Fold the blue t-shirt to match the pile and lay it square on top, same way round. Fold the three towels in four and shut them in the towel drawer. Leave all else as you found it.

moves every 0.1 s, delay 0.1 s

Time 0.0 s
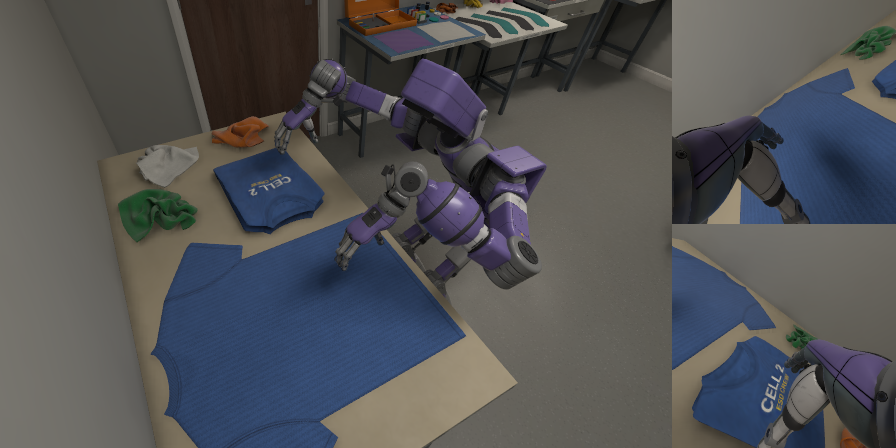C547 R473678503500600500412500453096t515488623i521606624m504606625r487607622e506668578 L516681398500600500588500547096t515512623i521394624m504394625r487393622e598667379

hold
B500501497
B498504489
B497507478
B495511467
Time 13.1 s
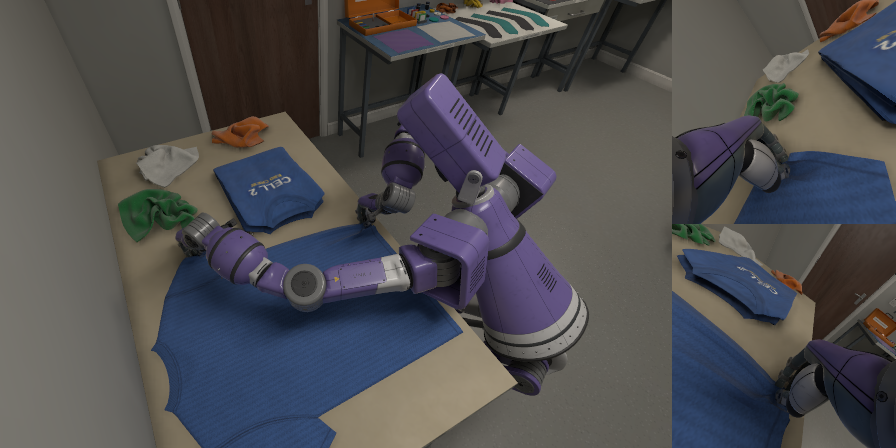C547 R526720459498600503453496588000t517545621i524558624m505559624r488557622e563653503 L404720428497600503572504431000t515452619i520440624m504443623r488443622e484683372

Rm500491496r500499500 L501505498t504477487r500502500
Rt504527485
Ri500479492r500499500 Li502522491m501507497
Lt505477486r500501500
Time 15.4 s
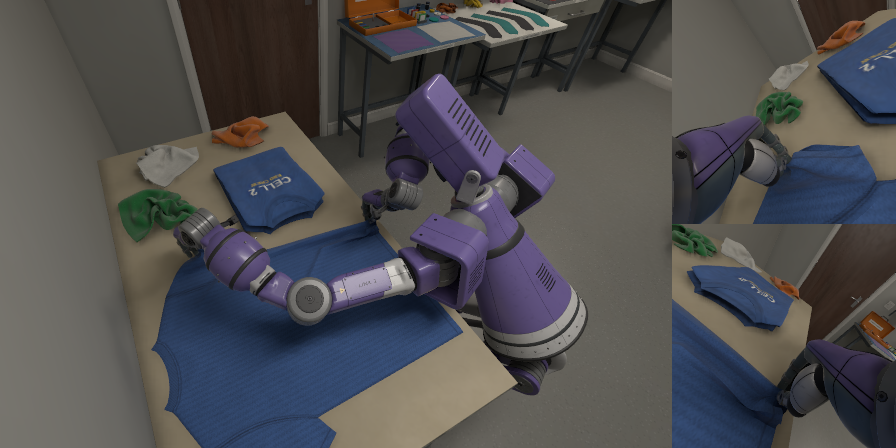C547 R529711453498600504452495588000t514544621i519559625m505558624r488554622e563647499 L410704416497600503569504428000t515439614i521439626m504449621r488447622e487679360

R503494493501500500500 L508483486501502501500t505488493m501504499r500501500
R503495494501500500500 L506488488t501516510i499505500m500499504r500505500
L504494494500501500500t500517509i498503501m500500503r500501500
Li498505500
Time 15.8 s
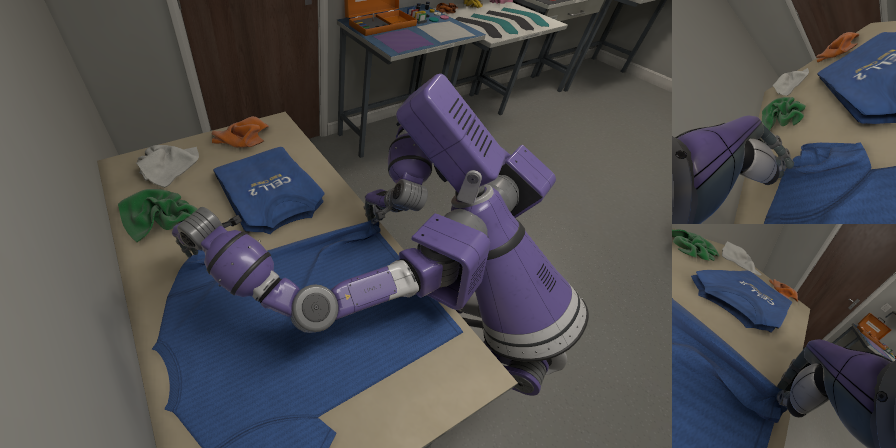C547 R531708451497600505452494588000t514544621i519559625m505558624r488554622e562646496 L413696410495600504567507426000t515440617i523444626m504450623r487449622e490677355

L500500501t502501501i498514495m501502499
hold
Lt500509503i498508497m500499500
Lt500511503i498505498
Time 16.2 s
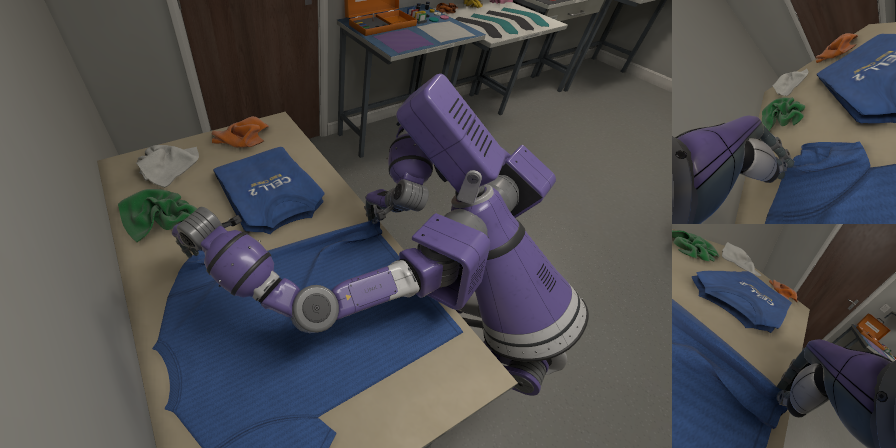C547 R531708450497600506452494588000t514544621i519559625m505558624r488554622e562645496 L413695409495600504567506426000t515442619i523443627m504451625r488449622e490676355

R500500500 Li499505499
Lt499511503
Lm500498501
R500500501
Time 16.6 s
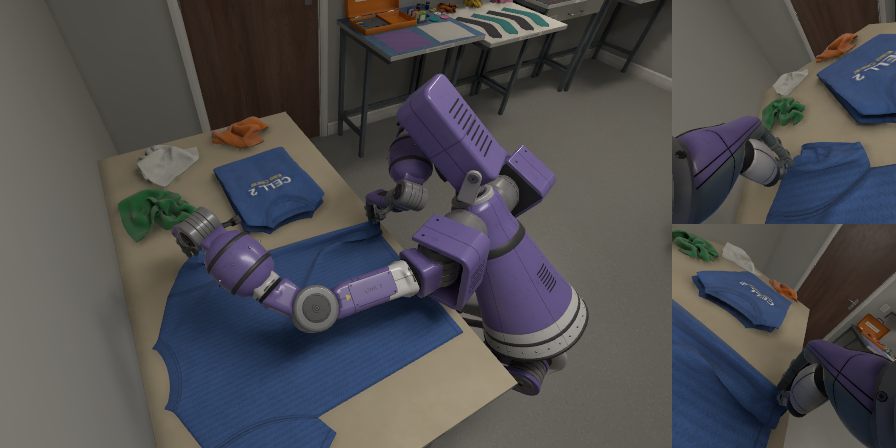C547 R531708450497600506452494588000t514544621i519559625m505558624r488554622e562645496 L413695409495600504567506426000t515445618i523443627m504452624r488449622e489676355

R499500502 Li499504499 B498501500
R498500504 Lt498509503i500503499 B496502500
R497500505 B494502500
R496500507 Lt498510503m499497502 B492502500
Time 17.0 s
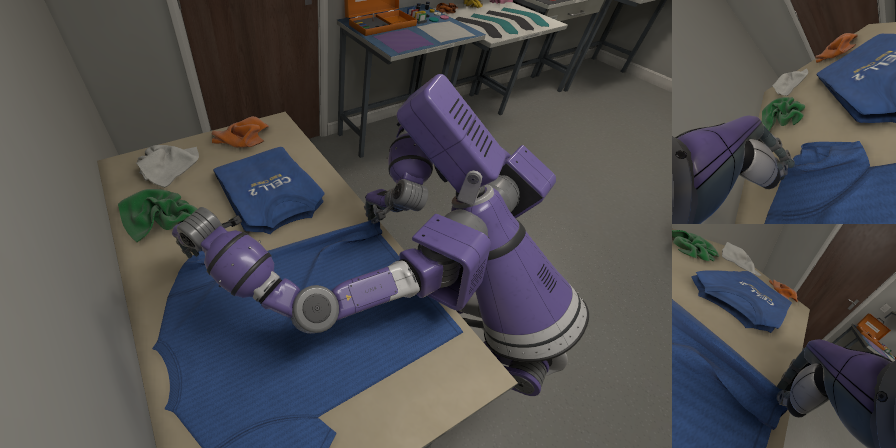C547 R531708451497600506452494588000t514544621i519559625m505558624r488554622e562646496 L414695409495600504567506426000t515446617i524444627m504453624r488449622e490676354

R495500509 Li499502500 B491503500
R495500509 Li499501500 B490504500
R494500511 B488505500
R493500512 B487505500
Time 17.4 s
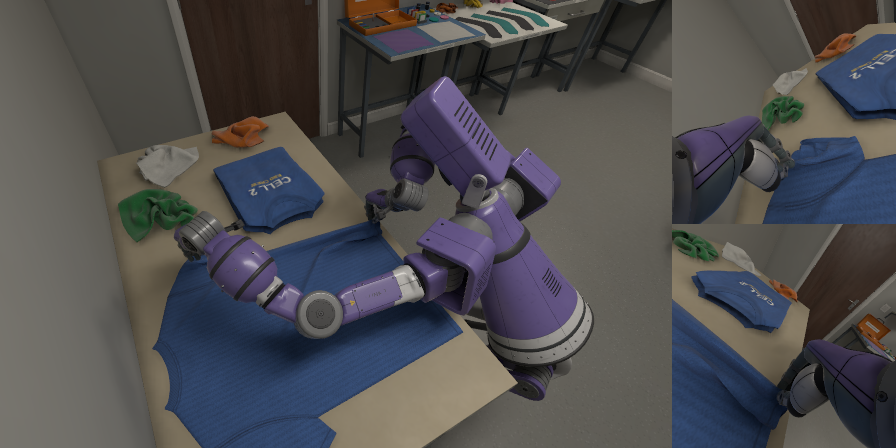C547 R531708451497600506452494588000t514544621i519559625m505558624r488554622e566646495 L416695406495600504567506426000t515448617i524444627m503453624r488449622e492676351

R493499514 Lt498507502i500500499 B486506500
R493500515 B485506500
R492500515 Lt497507502 B484506500
R492500514 Lt497507502i501499500 B484506500
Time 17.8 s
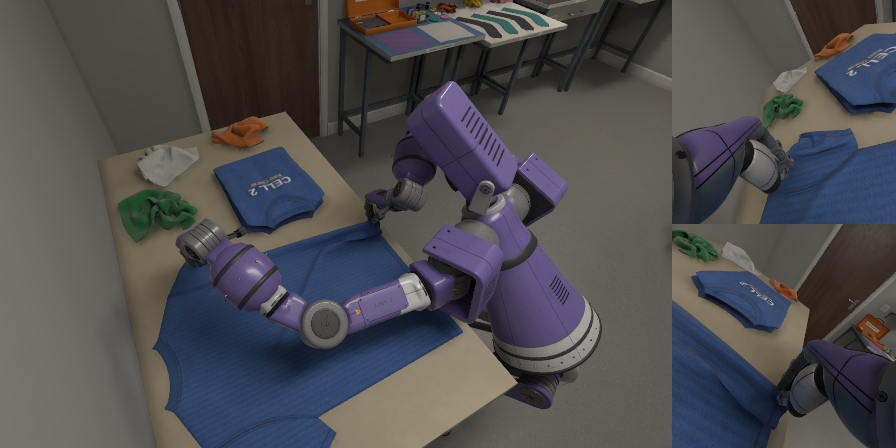C547 R530708451497600506452494588000t514544621i519559625m505558624r488554622e571647494 L418695400495600504567506426000t515450617i524446627m503454624r488449622e494676345

R492500515 Lt497507502 B484506500
R492500515 B484506500
R492500515 Lt497507502i500498500 B484506500
R492499514 Li500497500 B485505500
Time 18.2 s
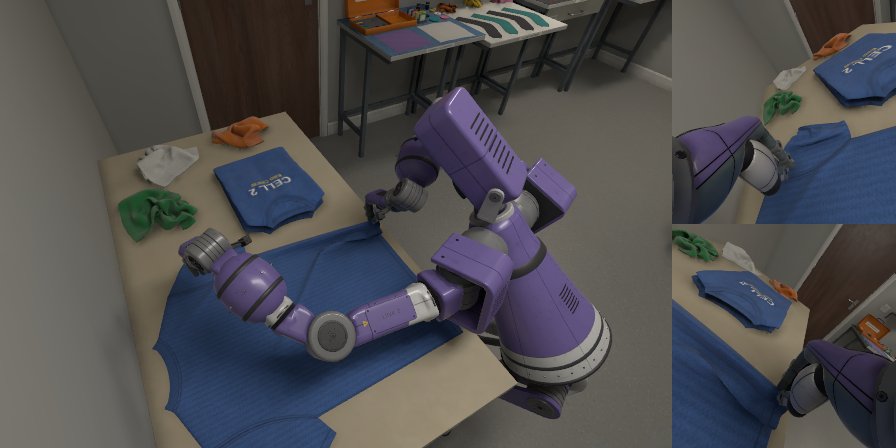C547 R531708451498600506452494588000t514544621i519559625m505558624r488554622e577647491 L422695394495600504567506426000t515451617i524447626m503454624r488449622e498676339

R493500514 B486505500
R493500514 Lm500496501 B487505500
R494500512 B488505500
R494500510 B489504500
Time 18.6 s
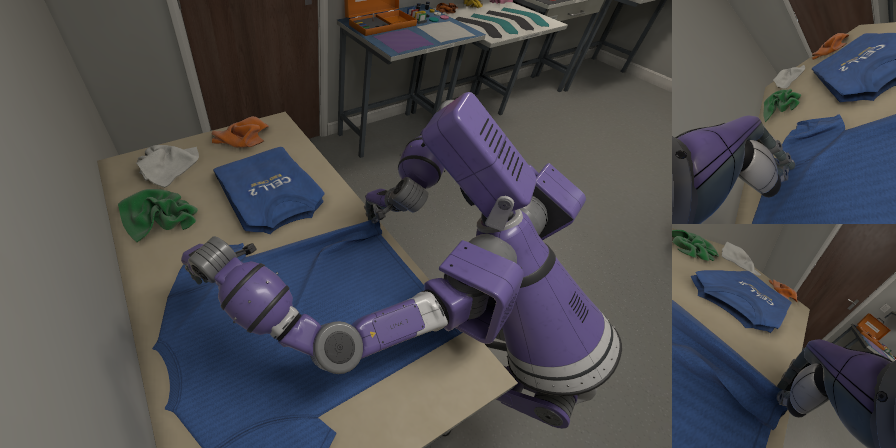C547 R531708451497600506452494588000t514544621i519559625m505558624r488554622e583648489 L425695388495600504567506426000t515452616i524447626m504454624r488449622e501676333

R496500509 B490504500
R496500507 B492503500
R497500505 B494502500
R497501504 B496501500
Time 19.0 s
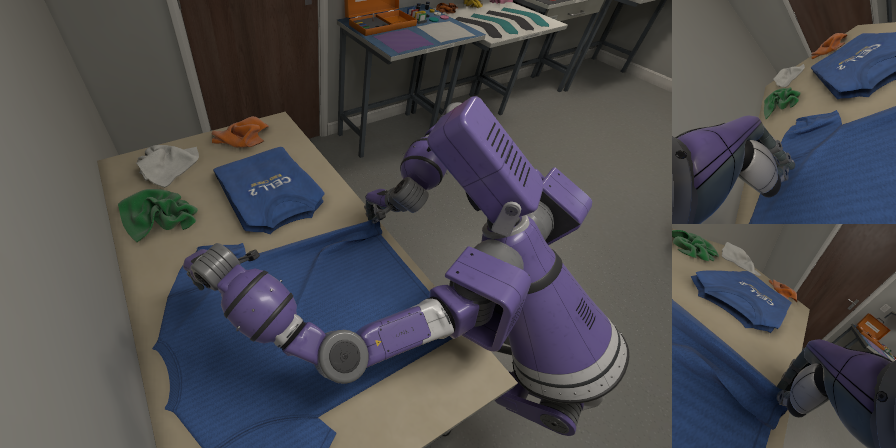C547 R531708450497600506452494588000t514544621i519559625m505558624r488554622e586648487 L427695384495600504567506426000t515452616i524447626m504453623r488449622e503676330

R499500503 B498501500
Lm500497501
R500500500
hold
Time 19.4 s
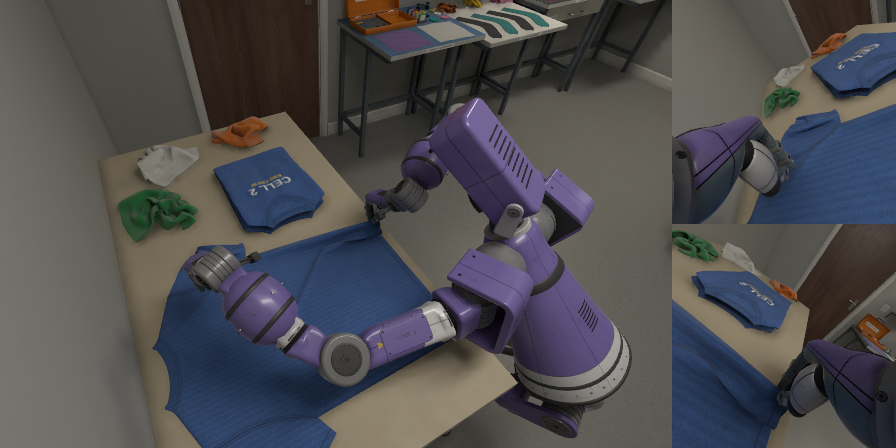C547 R531708451497600506452494588000t514544621i519559625m505558624r488554622e587649486 L428695383495600504567506426000t515452616i524447626m504453623r488449622e503676328

hold
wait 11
R501500499 B501500500
R502500497 B503499500
R503500495 B506498500
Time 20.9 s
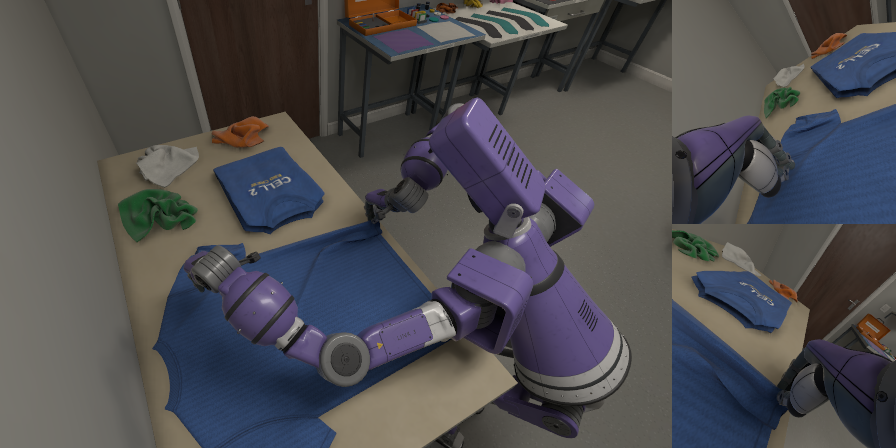C547 R531708451497600506452494588000t514544621i519559625m505558624r488554622e587649486 L427695383495600504567506426000t515452617i524447626m504453623r488449622e503676329

R503500493 B508497500
R504500491 B510496500
R506500489 B511496500
R507500488 B513495500
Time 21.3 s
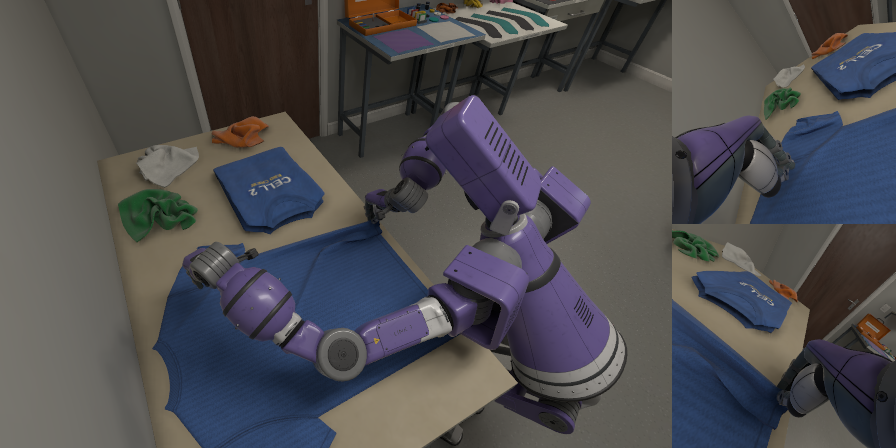C547 R530708450497600506452494588000t514544621i519559625m505558624r488554622e584648488 L426695386495600504567506426000t515452617i524447626m504453623r488449622e502676331

R507500487 B514495500
R507500486 B515494500
R508500486 B515494500
R508500486 B516494500
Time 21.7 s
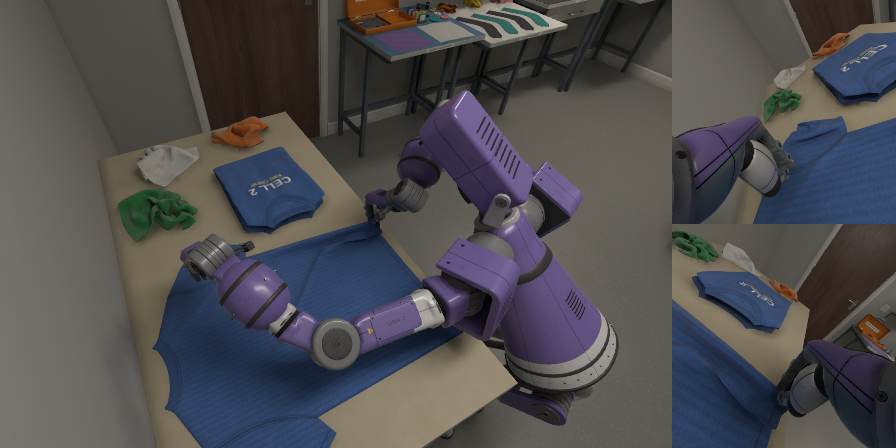C547 R530708450497600506452494588000t514544621i519559625m505558624r488554622e579648490 L423695391495600504567506426000t515452617i524447626m504453623r488449622e499676337

R508500486 B515494500
R507500486 B515495500
R507500487 B513495500
R506500488 B512496500
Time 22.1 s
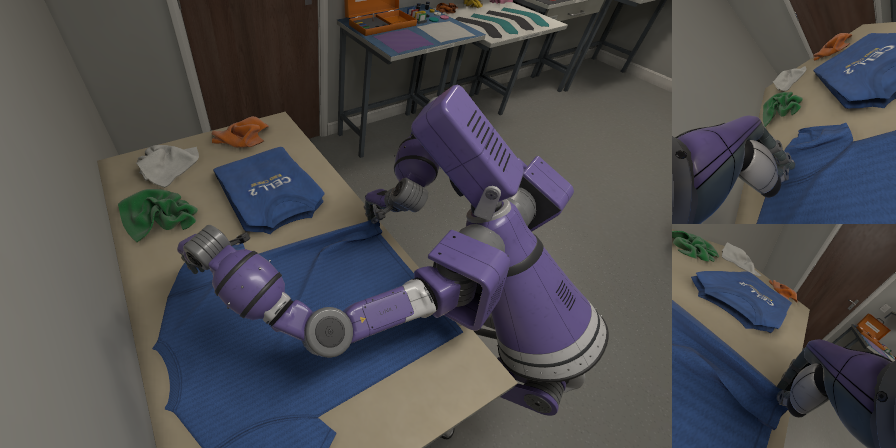C547 R531708451497600506452494588000t514544621i519559625m505558624r488554622e574647493 L420695397495600504567506426000t515452617i524447626m504453623r488449622e496676343

R505500490 B511496500
R505500492 B509497500
R504500494 B507497500
R502500496 B504498500
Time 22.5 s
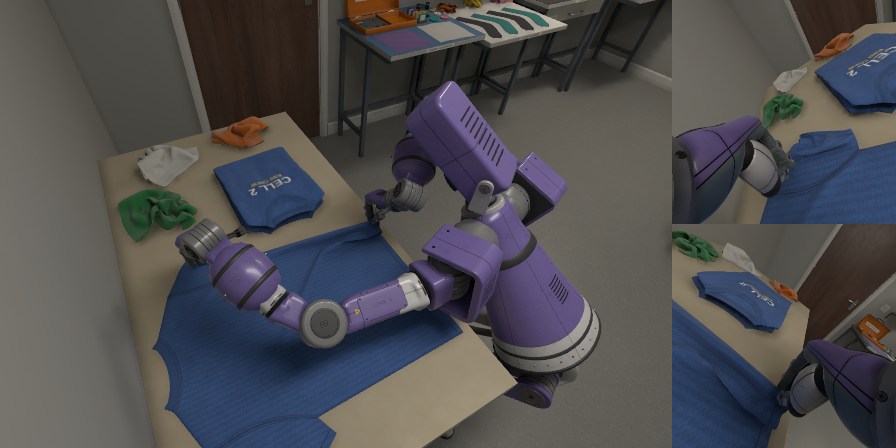C547 R530708451497600506452494588000t514544621i519559625m505558624r488554622e569647494 L418695401495600504567506426000t515452617i524447626m504453623r488449622e493676347

hold
R500500499
hold
hold
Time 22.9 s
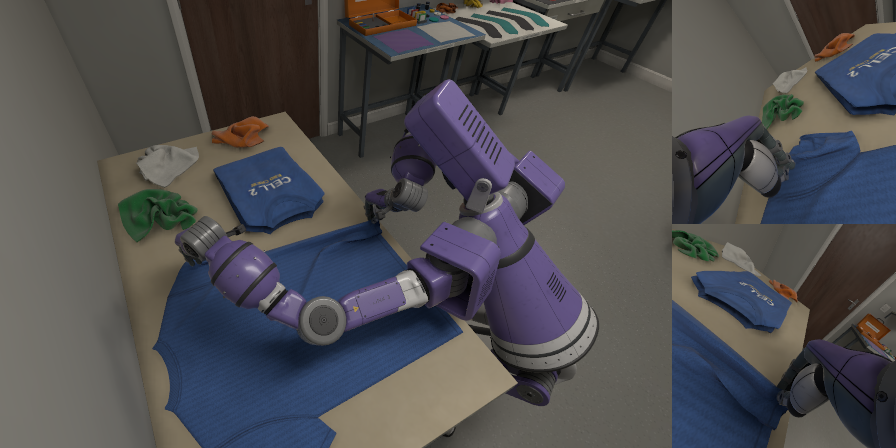C547 R530708451497600506452494588000t514544621i519559625m505558624r488554622e568647494 L417695403495600504567506426000t515452617i524447626m504453623r488449622e493676348

hold
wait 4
L499501501t497506502i502496501
L499501503t496510503i501494501m500495502r500498500
L498502505500499500500t496515503i502490501m500491502r500495500
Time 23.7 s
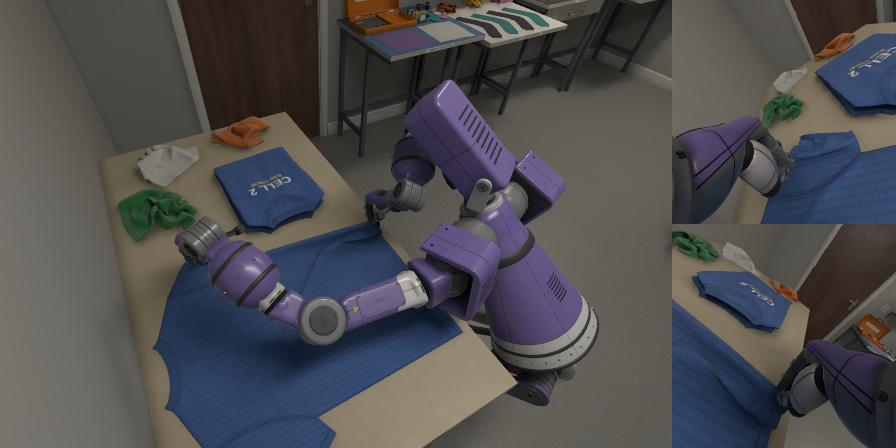C547 R530708451497600506452494588000t514544621i519559625m505558624r488554622e568647494 L417695403495600504567506426000t515452617i525446627m504453623r488449622e493676348

L497503506t496517503m500490502r500493500
L496504508500498500500t499512503i500490502m500491501r500492500
L495505510500498499500t501505502
L495505511499498499500t502504502i499491501m500494500r500494500
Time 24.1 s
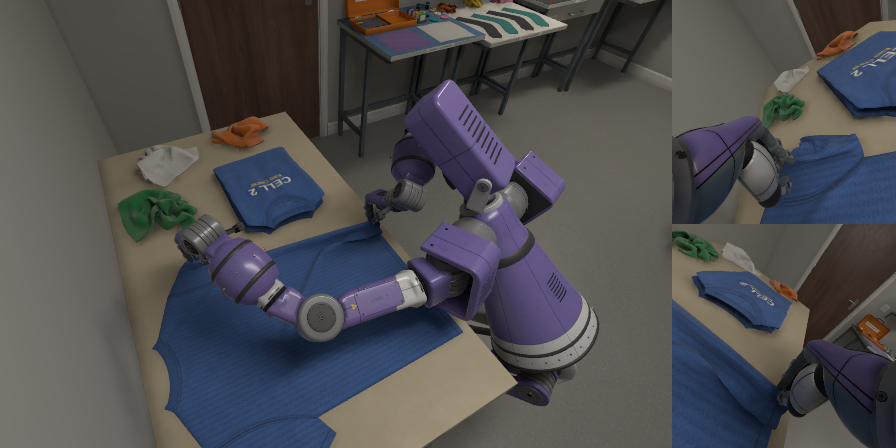C547 R530708451497600506452494588000t514544621i519559625m505558624r488554622e568647494 L416697406496600504568506427015t511470621i525438628m504441625r488441622e492677350

L495505510499498500500t502500502i498496500m500497500r500497500
L496504510t501504502i498495499m500494500r500494500
L495504510500498500500t501500501i499499498m500498500r500498500
L495505511t501505501i499492499m500494500r500494500
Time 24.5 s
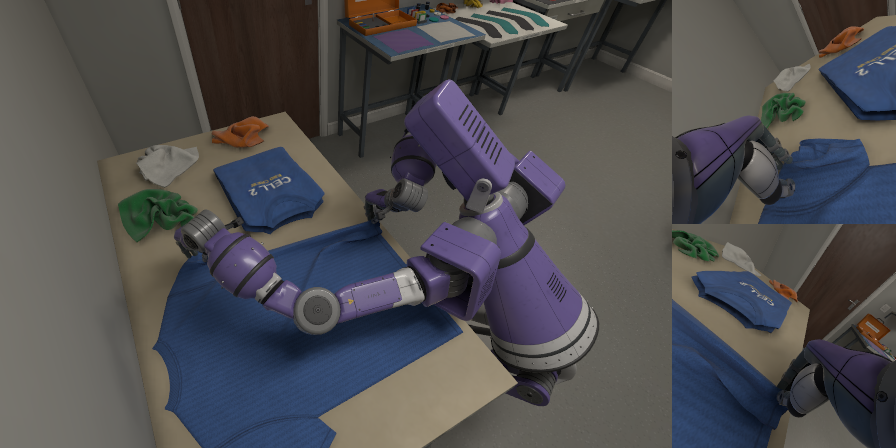C547 R530708451497600506452494588000t514544621i519559625m505558624r488554622e568647494 L414698409496600503570505429021t513472623i522436629m504436626r488436622e491677354

L495505511500498500500t501499501i500499498m500500499r500500499
L495505510500498500500t501504500i500495498m500495500r500495500
L495504510500498500500t501501500i500500498m500498500r500498500
L495505510500498499500t501506500i499494498m500493500r500493500
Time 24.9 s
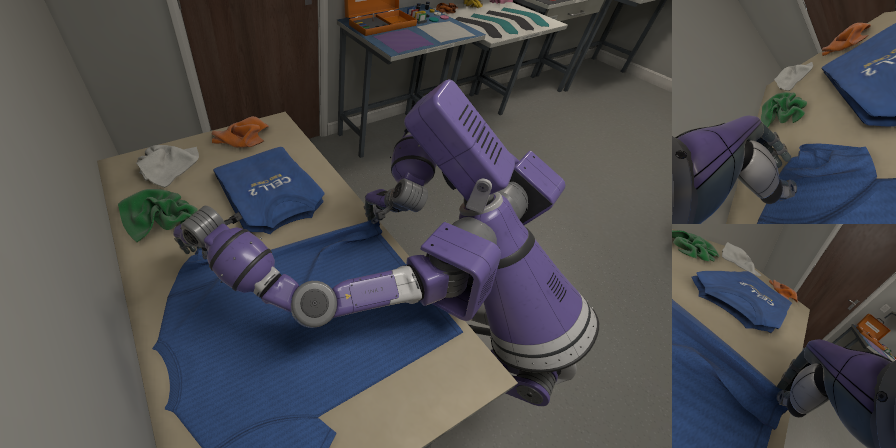C547 R530708451497600506452494588000t514544621i519559625m505558624r488554622e568647494 L412701414497600503572505431029t514476624i522431626m504431625r488431621e489678358

L496505511t500502501i499498500m500498500r500498500
L495505510499498500500t500507500i499493500m500493500r500493500
L495505510499498500500t500503500i500497500m500497500r500497500
L495505510500498500500t500507500i500493500m500493500r500493500
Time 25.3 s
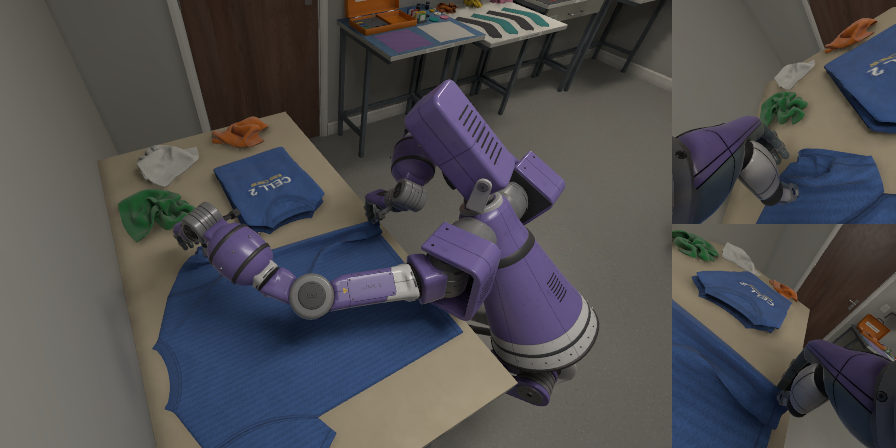C547 R530708451497600506452494588000t514544621i519559625m505558624r488554622e568647494 L410703418497600502574504433041t515481624i521425626m504425625r487425621e488678363

L495505511500498500500t500502500i500498500m500498500r500498500
L495505510t500506500i500494500m500494500r500494500
L496504510500498500500t500502500i500498500m500498500r500498500
L496504509t500507500i500493500m500494500r500494500
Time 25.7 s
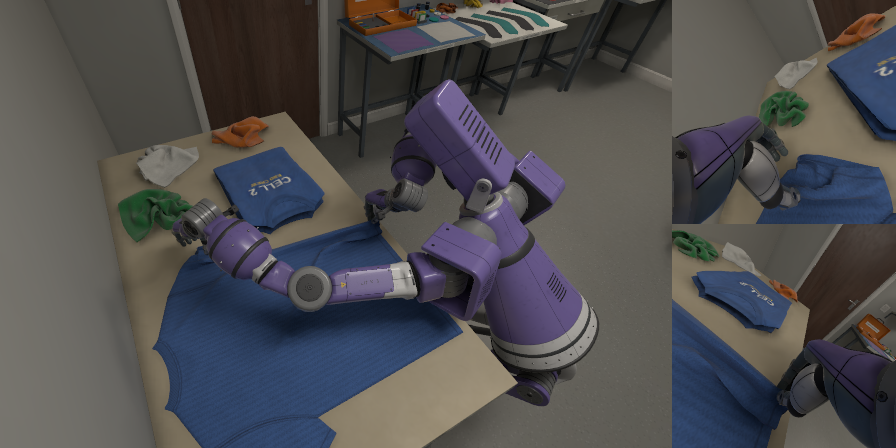C547 R530708451497600506452494588000t514544621i519559625m505558624r488554622e568647494 L408705422498600502575503434052t515486624i521420625m504420625r487419622e487678368

L496503508500499500500t500502500i500498500m500498500r500498500
L497503506499499500500t500507500i500494500m500494500r500494500
L498502504
Lm500496500r500496500
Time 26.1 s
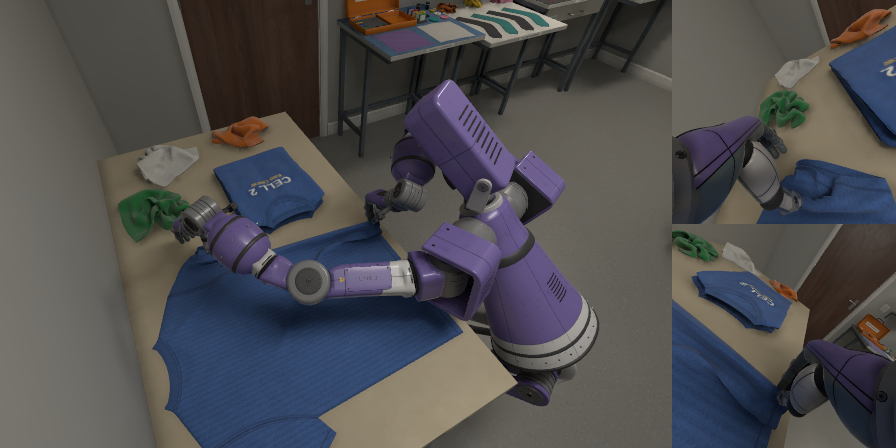C547 R530708451497600506452494588000t514544621i519559625m505558624r488554622e568647494 L406706425498600501577503436063t515492624i521414626m504414625r487414622e487678372

hold
L500500500
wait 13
L500502501500501499500
L501505503500502499500
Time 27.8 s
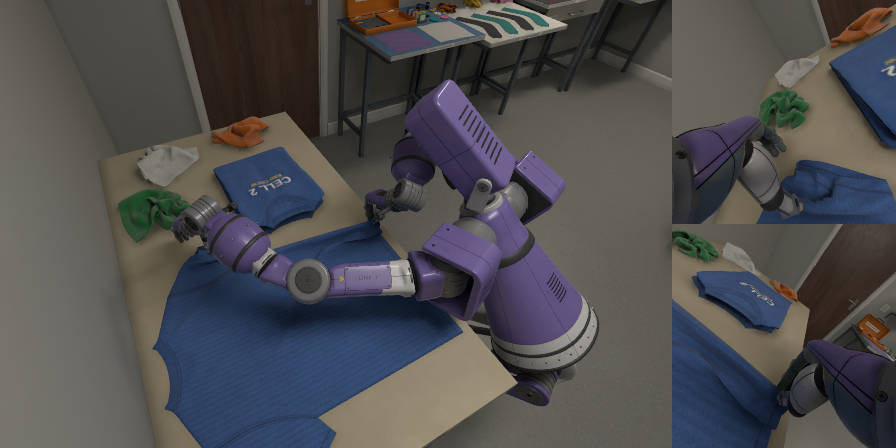C547 R530708451497600506452494588000t514544621i519559625m505558624r488554622e568647494 L406706426498600501577503436067t515495624i521412626m504412625r487411622e486678373

L502509505500504500500
L502512506500506500500
L502516505500506499500
L502518504500505499500
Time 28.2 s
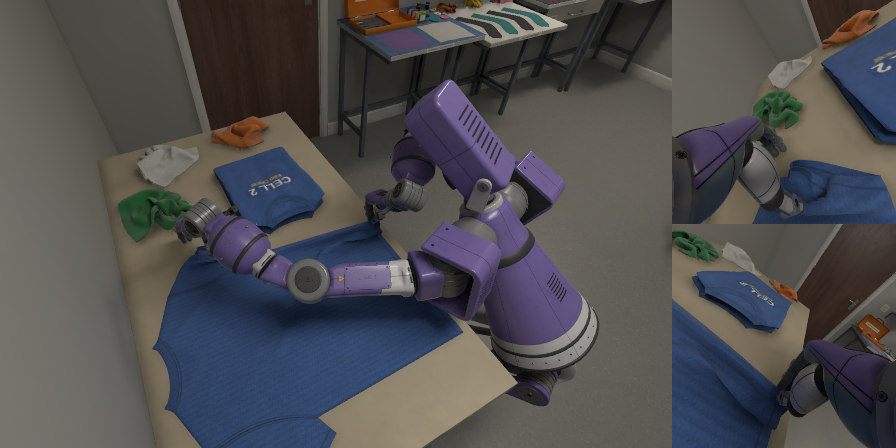C547 R530708451497600506452494588000t514544621i519559625m505558624r488554622e568647494 L407710428499600501572502431067t515495624i521412626m504412625r487411622e486679374

L502518502
L501515501
L500512500
L500508500
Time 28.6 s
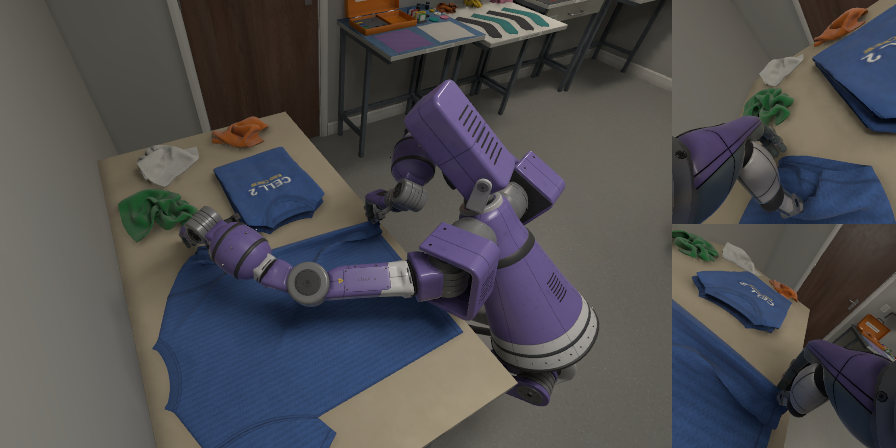C547 R530708451497600506452494588000t514544621i519559625m505558624r488554622e568647494 L408717428499600501570501429067t515495624i521412626m504412625r487411622e487682374

hold
L500501500
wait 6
L500501500
L500503500
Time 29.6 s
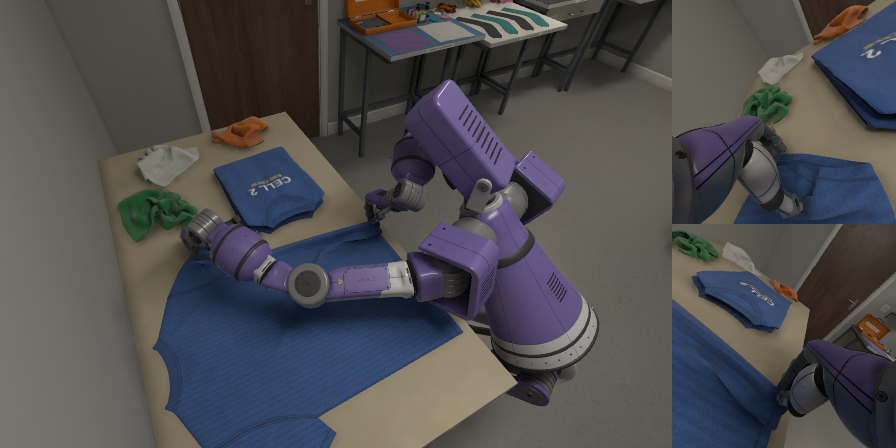C547 R530708451497600506452494588000t514544621i519559625m505558624r488554622e568647494 L408719428499600501570501429067t515495624i521412626m504412625r487411622e487683374

L500504500
L500504500
L500503500
L500504500
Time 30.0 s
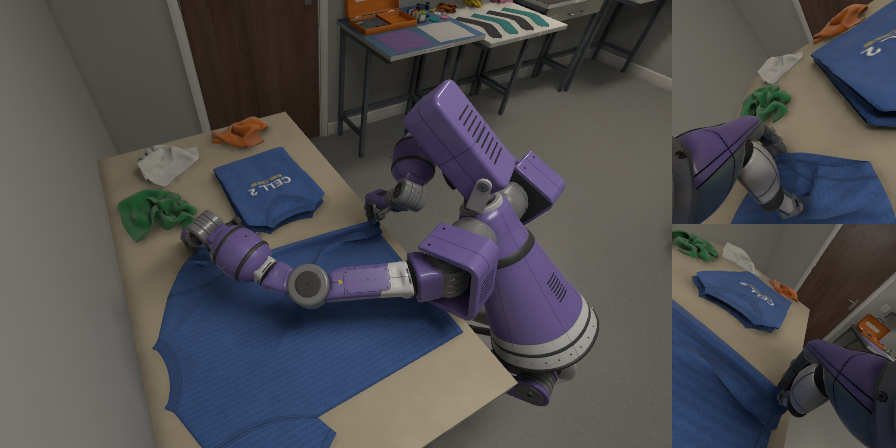C547 R530708451497600506452494588000t514544621i519559625m505558624r488554622e568647494 L408720429499600501570501429068t514495624i521412626m504412625r487411622e487684374

L500504500t501499500
L500504500t501497500i500502500m500502500r500502500
L500504499t501490500i500504500m500503500r500506500
L501504499t502478499i500511500m500506500
L501504498t503464494i500518498m500510498r500505500
L501504498t504461490i499521496m500513497r500506500
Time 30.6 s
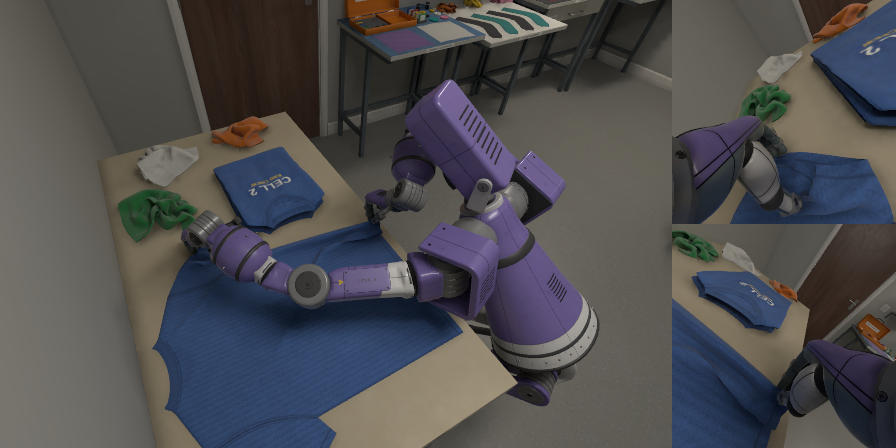C547 R531708451497600506452494588000t514544621i519559625m505558624r488554622e568647494 L408720428500600501570501429057t514489624i521417626m504415625r487416622e487684373

L501504499t502476493i500516497m500513498r500510500
L502501498t500493499i500508499m500510500r500511500
L502500498t499507504i500499501m500503501r500506500
L502501497t498516506i500494502m500500501
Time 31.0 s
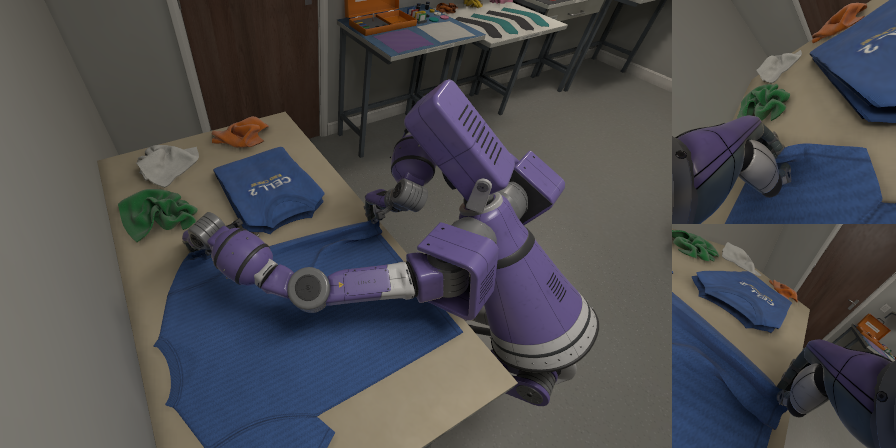C547 R530708451497600506452494588000t514544621i519559625m505558624r488554622e568647494 L408721428499600501570501429005t517454617i521438622m504428623r487425622e487685372

Lt498526505i500486502m500494501r500495500
L502502498t499518504i500493502m500500501r500501500
L502503498t499521503i500494501m500498501r500498500
L502503497t500515503i500500501m500502501r500501500
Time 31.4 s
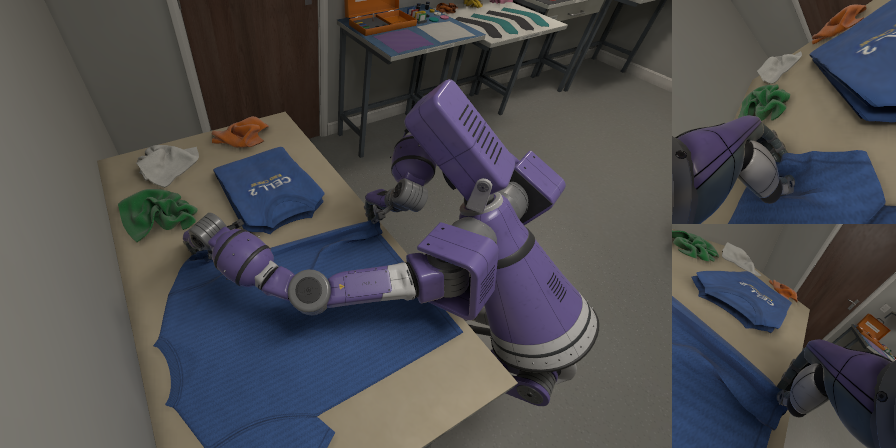C547 R531708451497600506452494588000t514544621i519559625m505558624r488554622e568647494 L409720427499600502570502429029t515470622i521427625m504426625r487426622e487685370

L502504497t501515503i500501500m500501500
L502505497t501507502i500503500m500503500r500503500
L503505497t501498500i500504499m500503499r500507500
L503505497t502486497i500510498m500506498r500507500
